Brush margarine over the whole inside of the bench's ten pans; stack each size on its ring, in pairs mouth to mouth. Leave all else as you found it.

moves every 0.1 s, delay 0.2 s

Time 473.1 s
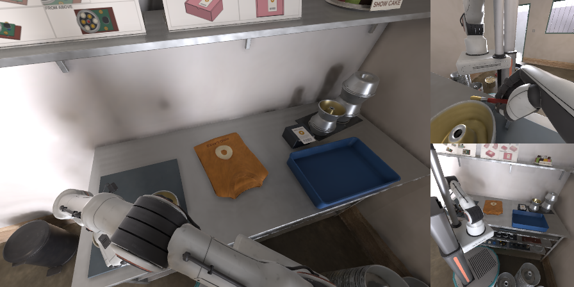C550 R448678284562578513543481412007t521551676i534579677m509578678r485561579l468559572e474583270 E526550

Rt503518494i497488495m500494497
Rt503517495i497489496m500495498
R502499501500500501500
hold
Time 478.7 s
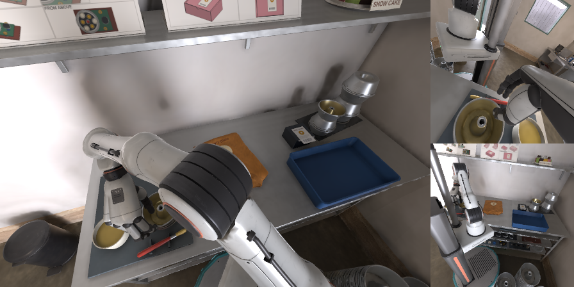C550 R445658301514599498518495402040t521536677i533597678m509597678r486557593l470555584e500556277 E526550

R503499510502503504500
hold
hold
R501499499
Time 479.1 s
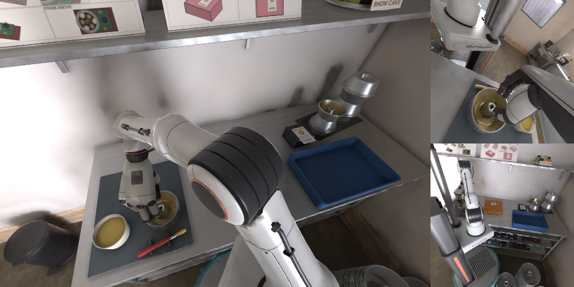C550 R448658311500600499509499400040t521536677i533597678m509597678r486557593l470555584e508552279 E526550

hold
hold
R502507501
R503516502
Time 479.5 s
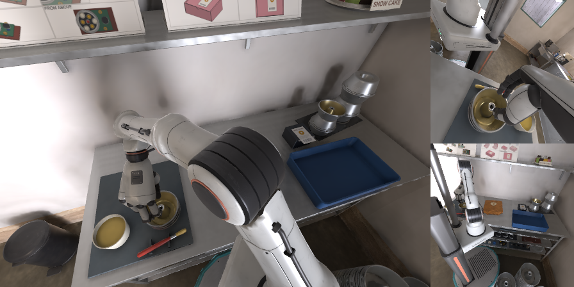C550 R448658311500600500509500400040t521536677i533597678m509597678r486557593l470555584e508552279 E526550

R503520502
R502520501
R502519500
R502517500
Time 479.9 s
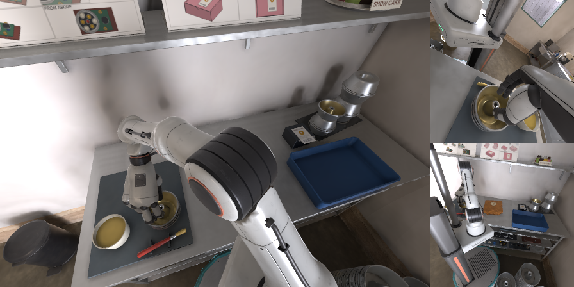C550 R448663312500600499509499400040t521536677i533597678m509597678r486557593l470555584e506554281 E526550

R501515500
R501513499
R501507499
hold
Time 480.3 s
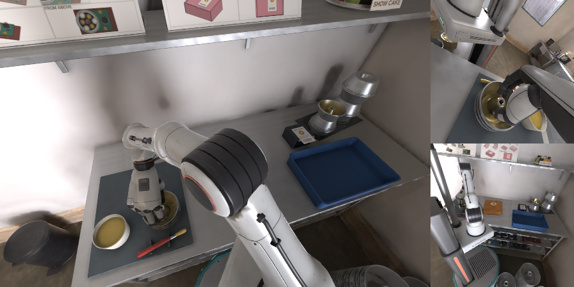C550 R448672313500600499509499400040t521536677i533597678m509597678r486557593l470555584e504556283 E526550

hold
hold
Rt500505500i500496500m500497500
Rt500508500i500494500m500495500
Ri500493500m500495500
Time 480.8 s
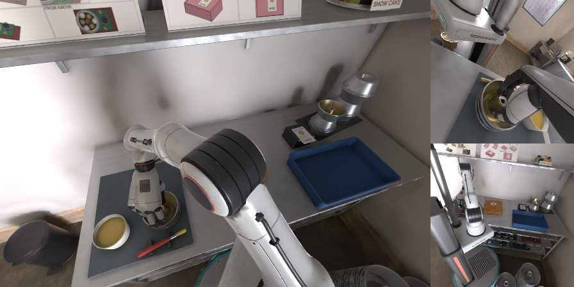C550 R449673312500600500509500400039t521536677i533597678m509597678r486557593l470555584e504557283 E526550

Rt500501500i500493500m500499500
Rt500500499i500493499
Rt500508498i500497499m500496499
Rt502521494i499493497m500491497r500501497l500501497
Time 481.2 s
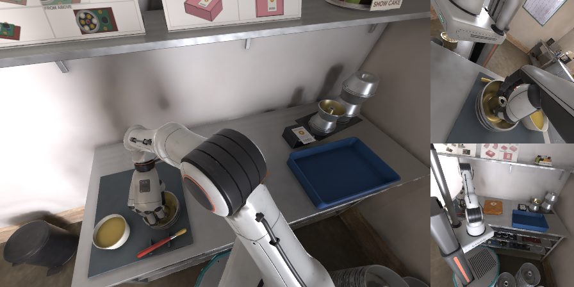C550 R448673312500600500509500400030t521540677i534590679m509594678r486557593l470555584e504557283 E526550

Rt502522494r500500496l501501496
Rt502523493i498491497m499490496r500500496
Rt502524493i498490497m499488495r500500496l501501496
R500498500t502525492i498489497m499486494r500500496
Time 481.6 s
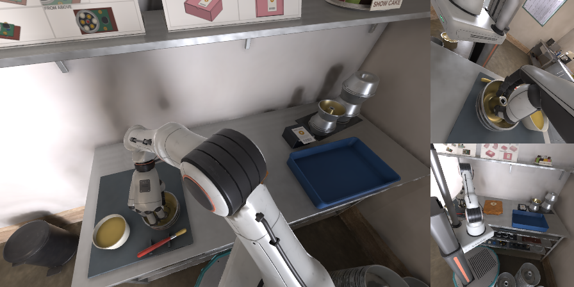C550 R449673312500600499509499400025t522544676i534588677m509593678r486557590l470556581e504557283 E526550

R500487500t502528491i498488497m500484494r500501496l501501497
R500474500t502529490i498489497m500484494r500501496l500501497
R500466500501501501500t500525491i499492497m500485494r500501496l500501497
R498465501502503502500t500521493i499494498m500486495r500501496l500501497
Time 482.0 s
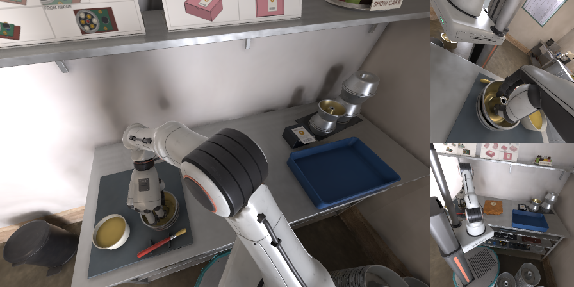C550 R448670313500600500509500400021t523546676i533584677m508592678r486558586l470557577e505556283 E526550

R492472507503509505500t500524492i498492497m500485494r500501497l500501497
R486479513505515509500t500527490i498491496m500483493r499501497
R482486519507519513500r499502498
R478489523509521515500i498491497m499483493
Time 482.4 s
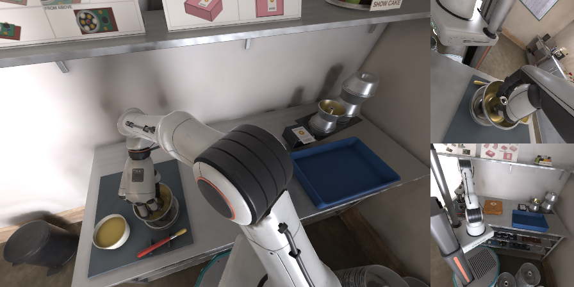C550 R445657315494600504500504400021t523547676i533584677m509593678r486559581l469559573e510550279 E526550

R476494526509522516500r500502499
R475498528509522517500
R476503530510521517500
R477509529510521515500
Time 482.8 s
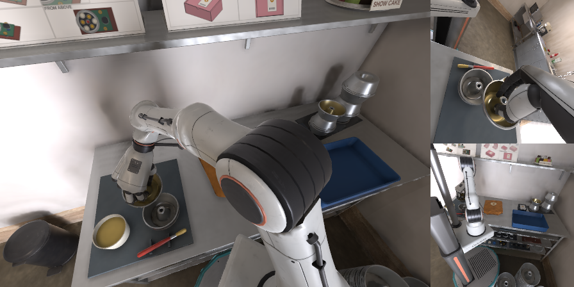C550 R436653325479596518471512405020t523547676i533585677m508593678r486560580l469559572e517545276 E526550

R480515528511521513500
R486520525512520509500
R492522521512519505500
R496523517512519503500t499526491i499491497
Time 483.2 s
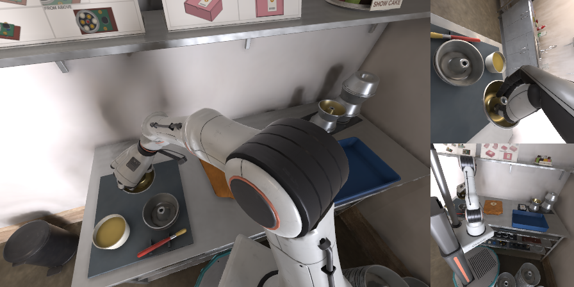C550 R424658340470585542437515424020t523547676i533585677m508593678r486561579l469559572e519543274 E526550

R500522513512519500500
R504519510512518498500
R505514508513518497500
R506509507513518496500
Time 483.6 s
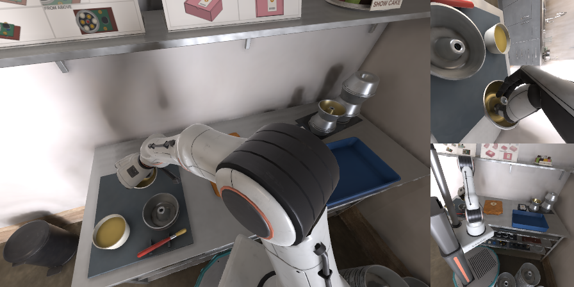C550 R423667349483577562418524448020t523547676i533584677m508593678r486561579l469559572e517544272 E526550

R505504508514518497500
R504499509514519497500
R503497510514520496500
R503497510513520496500
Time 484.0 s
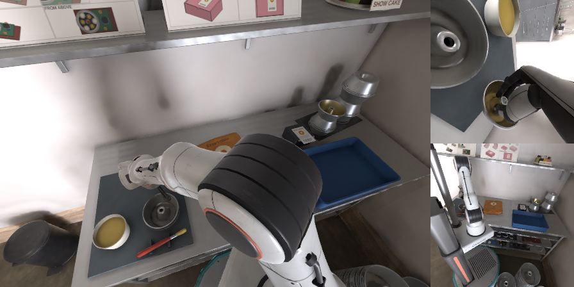C550 R426670354506564577409535478020t522547676i534584677m508593678r486561579l469559572e512544269 E526550

R504499510513521495500
R506502509512521494500t498526490m500482492
R507507505510520494500
R508509501507518494500
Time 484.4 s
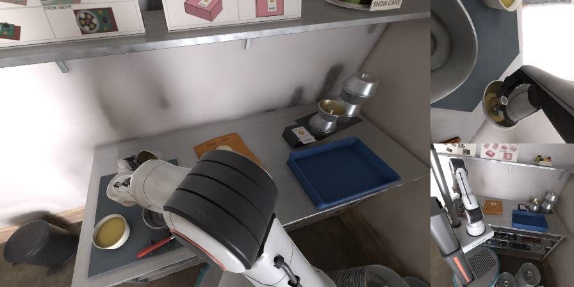C550 R428668359531550581409541509020t522547676i534584677m508593678r486561579l469559572e503549268 E526550

R508509497505514495500
R507508496503510496500
R505505496502505497500
R502501498
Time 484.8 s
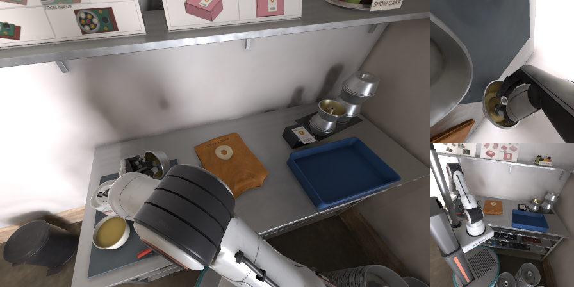C550 R433671360555539574419545537020t522547676i533584677m508593678r486561579l469559572e493558268 E526550

hold
hold
hold
R502504498499497502500
R503508495499495504500
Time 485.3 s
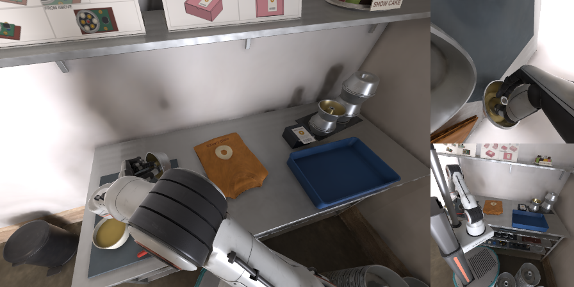C550 R434672359559536572422547541020t522547676i533584677m508593678r486561579l469559572e490560269 E526550

R503510494499496504500
R502510496499497502500t498526491i498493498m500481492
R501508498
R502507499
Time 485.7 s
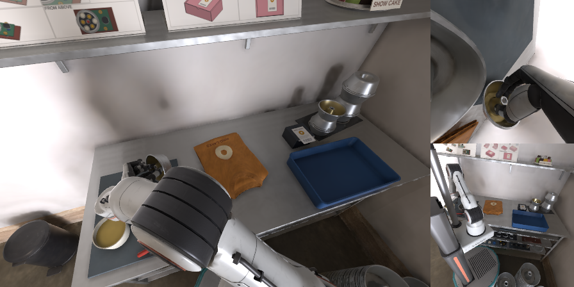C550 R434675358554540574418544537020t522547676i533584677m508593678r486561579l469559572e491558268 E526550

hold
R501501500
hold
hold
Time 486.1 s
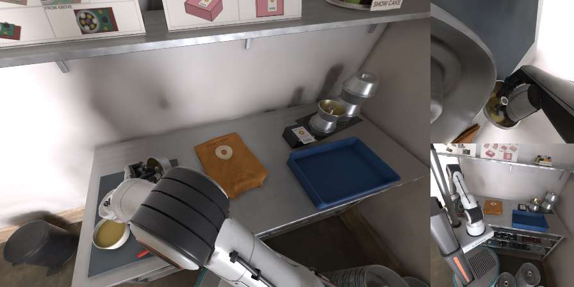C550 R434679357553540575417544535020t521547676i533584677m509593678r486561579l469559572e491559269 E526550

R501500500
R501501500
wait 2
Rt500520494i500496499m499486494
Rt500507498i500499499m500495498
Rt500499500i500501500m500501500
Rt500499500i500502500
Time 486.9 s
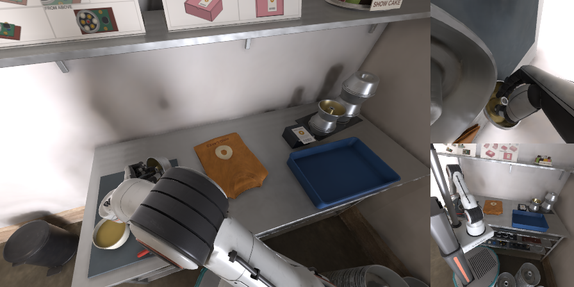C550 R434679357553540575417544535020t520546676i533583677m509593678r486561579l469559572e491560269 E526550

Rt500499500i500502500m500502500
Rt500499500i500503500m500502500
Rt501494500i500508501m500506500r500499502l500499502
Rt501487500i500514501m500510500
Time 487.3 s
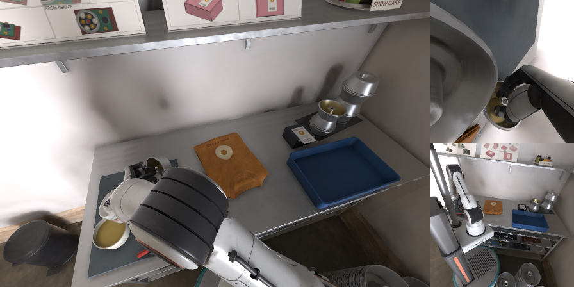C550 R434679357553540575417544535025t520543676i533585676m509595678r486561579l469559572e490560269 E526550

Rt501489500i500512501m500507500r500497508l501497507
Rt501494500m500503500r500498506l501499504
Ri501503500m500499500l502497505
Rm500499500r500500503l501498504
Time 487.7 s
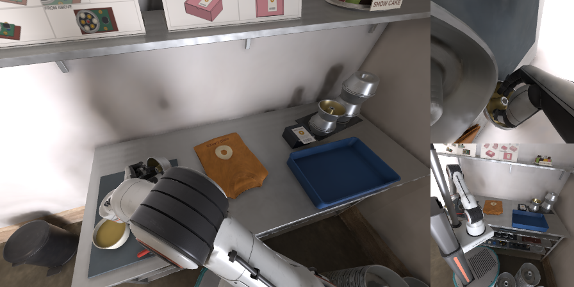C550 R434679357553540575417544535048t521532676i533599678m509604678r486558585l469557577e491560269 E526550

hold
Rr500500503l500500503
R500498498r500500503
R493493490m500498500r500499504l500501502
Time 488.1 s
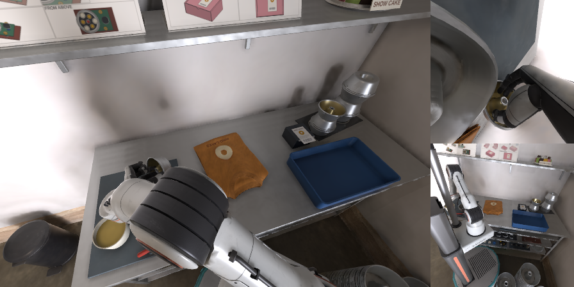C550 R434679357553540575417544535049t521531676i534601678m509603678r486558589l470554582e491560269 E526550

R485487480t500503500m500499500r500499502
R481483474t500501500m500499500r500500502
R480483474
R488488484t500499500
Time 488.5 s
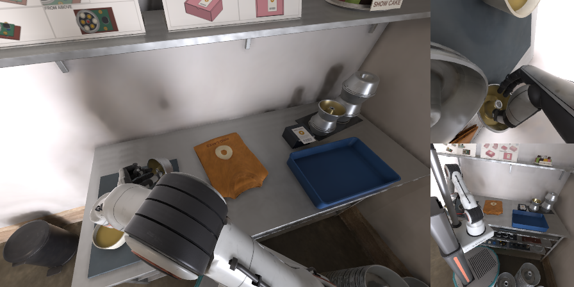C550 R430676352553540575417544535047t521533676i534601678m509601678r486557593l469555584e490559266 E526550

R497496495
hold
hold
hold
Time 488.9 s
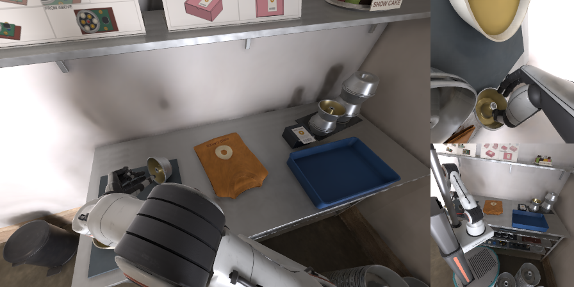C550 R425672346553540575417544535047t521532676i534601678m509601678r486557594l469555584e489558262 E526550

hold
hold
R493501504498501507500t500494500i500505500m500505500
R483503508496502513500t500489500i500511500m500511500
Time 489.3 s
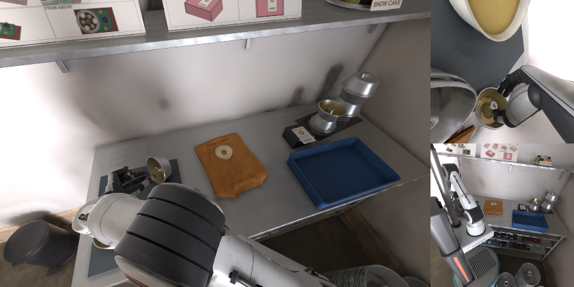C550 R425672346553540575417544535047t521532676i534601678m509601678r486557594l469555584e489558262 E526550

R473504513493502519500t500485500i500516500m500515500
R467505516491502523500t500483500i500517500m500516500
R463504521489503527500t500482500i500517500m500517500
R461504524487502528500t500482500i500517500m500517500
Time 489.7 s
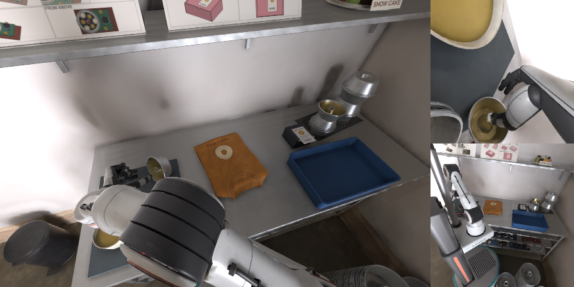C550 R415674350545556570411528535074t521519676i534615678m509615678r486557594l469555584e490559265 E526550

R462501529486501528500t500483500i500516500m500517500
R466500534484500528500t500484500i500516500m500516500
R475498539483500527500
R484497544482500526500t500495500
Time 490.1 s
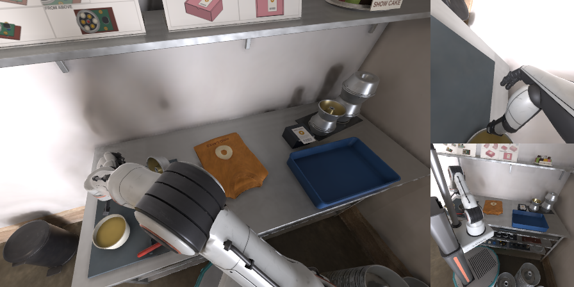C550 R397677360520581555407499536120t521496677i534637678m509637678r486557594l469555584e490562273 E526550

R497496544483500523500
R508496543483499520500
R520494544482500518500
R536495545479501516500
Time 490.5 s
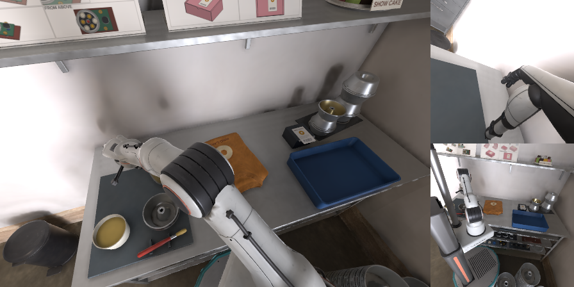C550 R391678376490594532411477540135t521488676i534645678m509645678r486557594l469555584e494568286 E526550

R552496541477502516500
R564496532476502515500
R568494521474503513500
R569493508472503511500
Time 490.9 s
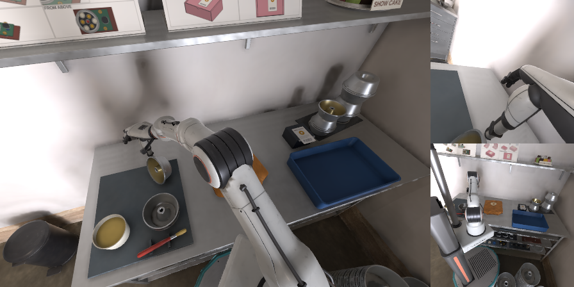C550 R407677392469595503418471550135t521488676i534645678m509645678r486557594l469555584e505574301 E526550

R563491494471503510500
R555488483470502509500
R546487477471501507500
R536487476474500505500
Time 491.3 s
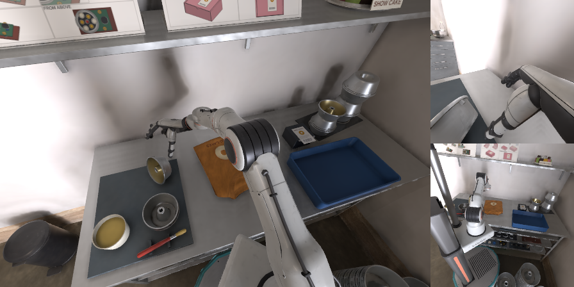C550 R431673393454585473424479562135t521488676i534645678m509645678r486557594l469555584e521575311 E526550

R527488478478499504500
R520490482483499503500
R512494488489499501500
R505497494
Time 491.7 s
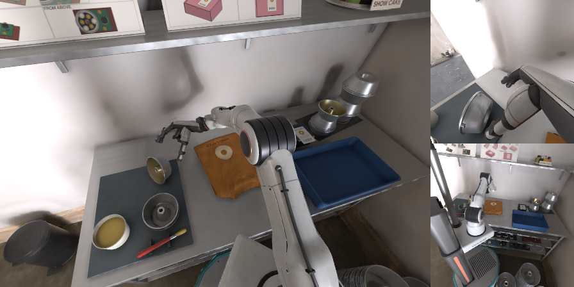C550 R448666382446563444427498568135t521488676i534645678m509645678r486557594l469555584e530575313 E526550

hold
hold
hold
hold
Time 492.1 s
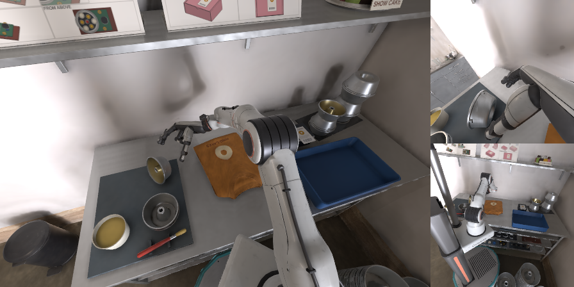C550 R450665380446559440426502568135t521488676i534645678m509645678r486557594l469555584e531575314 E526550

R500499498
R500498497
R500498497
hold
R500499498
hold
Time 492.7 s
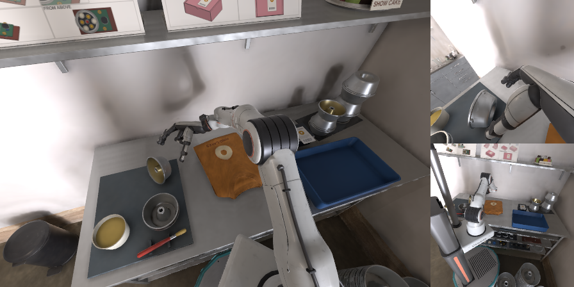C550 R450665379446559439426502567135t521488676i534645678m509645678r486557594l469555584e531574314 E526550

R500500497
R497506492500501501500
R493512486500502501500
R489517482500502500500
R487518480500502500500
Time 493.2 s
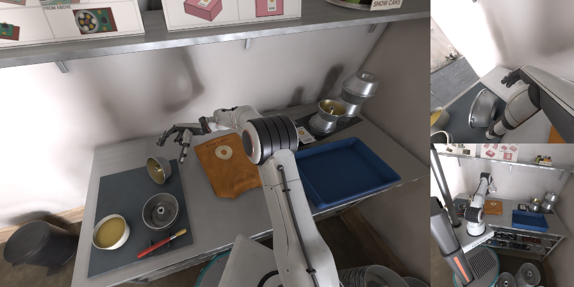C550 R449666378446558439426502568135t521488676i534645678m509645678r486557594l469555584e531574313 E526550

R488514481500502500500
R490509484
R490506486
R489505486
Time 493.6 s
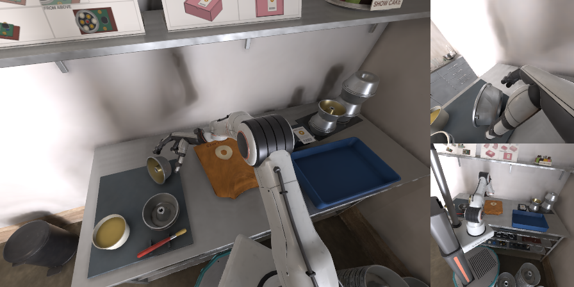C550 R443674370443558441429502570135t521488676i534645678m509645678r486557594l469555584e528573312 E526550

R489504487
R490504487
R494502492
R499500497
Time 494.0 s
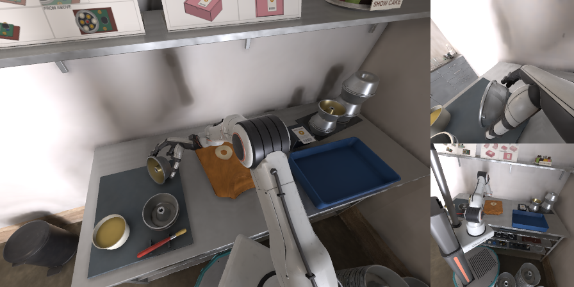C550 R438677364443558441429502570135t521488676i534645678m509645678r486557594l469555584e525572310 E526550

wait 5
R501499499
hold
hold
hold
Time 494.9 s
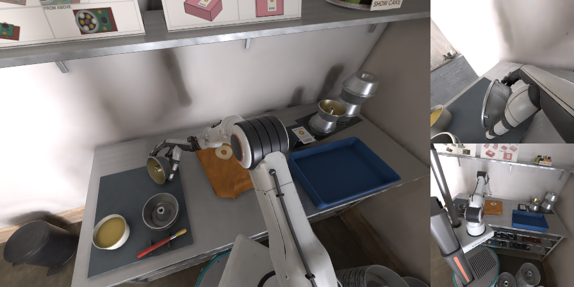C550 R437677363443558441429502570135t521488676i534645678m509645678r486557594l469555584e524572310 E526550

Rt500507500i500494500m500495500
hold
Rt500506500i500495500m500495500
Rt500506500i500495500m500495500
Rt500506500i500495500m500495500
Rt500506500i500495500m500495500
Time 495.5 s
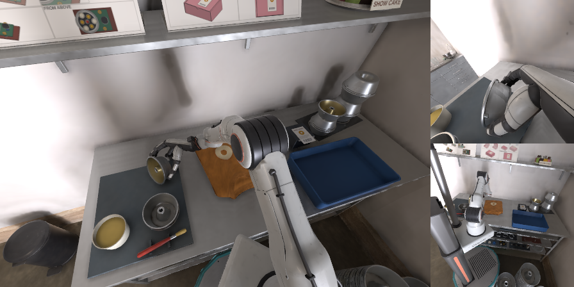C550 R437677363443558441429502570123t521495676i534639678m509640678r486557594l469555584e524572310 E526550

Rt500501500i499500500m500495500
Rm500495500
Rm500495500
Ri500499500m500495500
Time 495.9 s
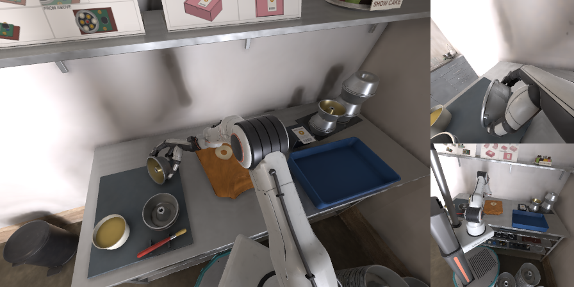C550 R437677363443558441429502570115t521498676i534636678m509633678r486557594l469555584e524572310 E526550

Rt500508501i500496501m500498500
Rt501521502i500490502m500493500r500500497l501501498
Rt501533501i500485502m500487499r500500496l501501496
Rt501536499i499482501m500484498r500500496
Rt502534499r500500496l501501496
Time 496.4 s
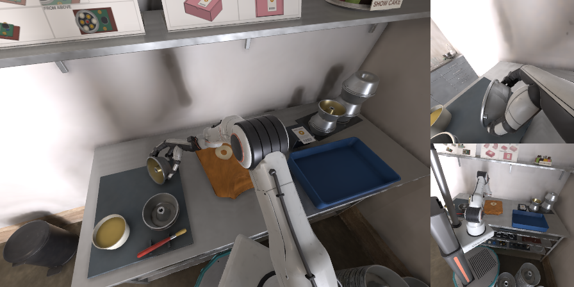C550 R437677363443558441429502570112t521500676i533636678m509630678r486557593l470556584e524572310 E526550

Rr500500496l501501497
Rr500500496l501501497
Rr499501496l500501497
hold
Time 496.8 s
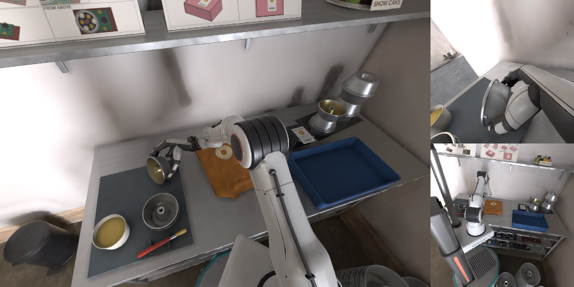C550 R437677363443558441429502570110t521501677i533635678m509629678r486557588l470557579e524572310 E526550

Rr500501496l500501497
hold
Rr500501497l500501497
hold
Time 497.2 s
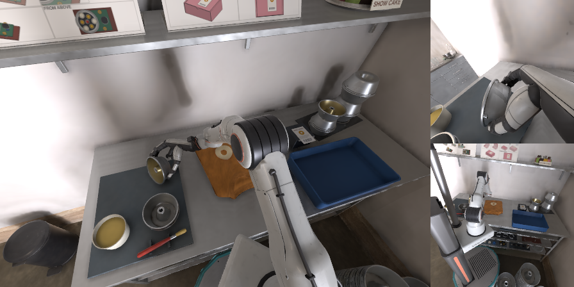C550 R437677363443558441429502570110t521501677i533635678m509629678r486558583l470558575e524572310 E526550

Rr499502498
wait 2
R500496499
R500493499
R501489499
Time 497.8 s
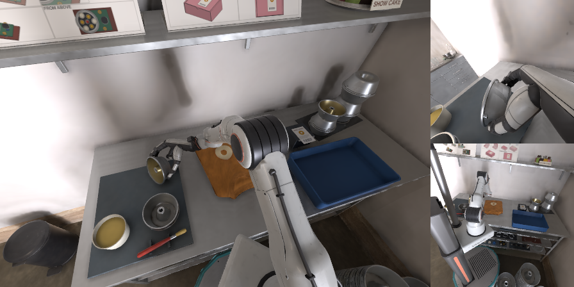C550 R437677363443558441429502570110t521501677i533635678m509629678r486560580l469560572e524572310 E526550

R501487499
R501490499
hold
R500499499
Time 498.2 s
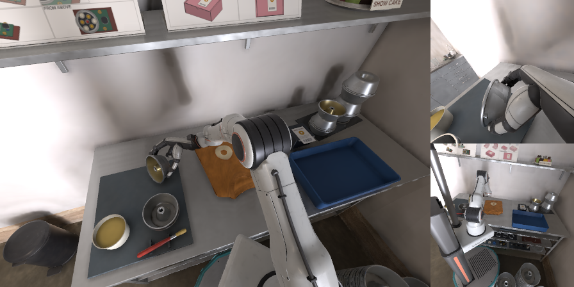C550 R437674363443558441429502570110t521501677i533635678m509629678r486560580l469560572e525570309 E526550

hold
R500497499
R501488498502499500500
R501479498505497500500
